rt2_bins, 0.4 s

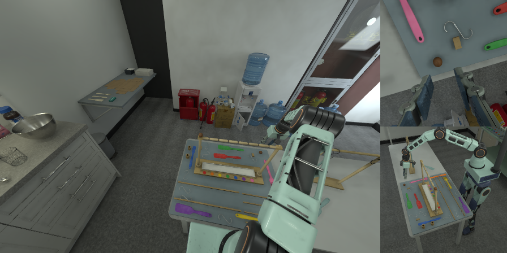R 665 -279 906, 21 0 -98, 4 100 1, 38. Base. Camera 2 149 1599, 73 13 -67, 17 -98 0

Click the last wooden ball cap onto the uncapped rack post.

0 135 118 82 127 121 136 185 128 128 128
